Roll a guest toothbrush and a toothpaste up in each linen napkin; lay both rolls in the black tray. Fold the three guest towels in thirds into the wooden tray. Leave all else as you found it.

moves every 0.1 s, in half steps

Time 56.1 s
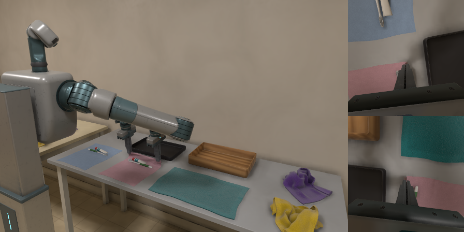C517 R476674597507599513448515416002e507593514 L427674625506599513552486584002e353574651

R486498475514500493500 L485498477516500493500
R484500474516500493500 L485500477516500493500e511496494
R485500477516500493500 L486502475516500493500e514496493
R485504477516500491500 L485502477514500491500
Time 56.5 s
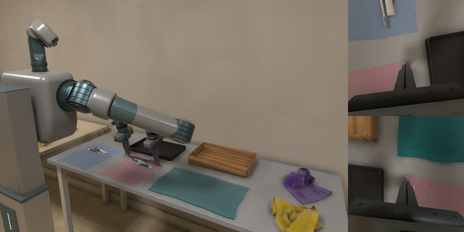C517 R474675594511597521448524418002e507593507 L426675621510597521551477583002e354573650

R485506479514500491500 L485506477514500491500
R485508477514500493500 L487510480514500493500
R487512480514500493500 L487514480514500493500
R487514480514500493500 L488514480514500493500
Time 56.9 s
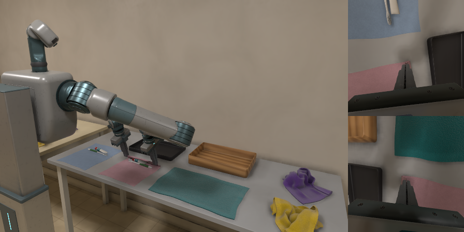C517 R472676590515595529450532420002e507594502 L424677618515595529550468580002e356575649

R489514485511500494500 L490514483511500494500
R490510487509500495500 L493510486509500495500
R494506493 L495506491
L495502496
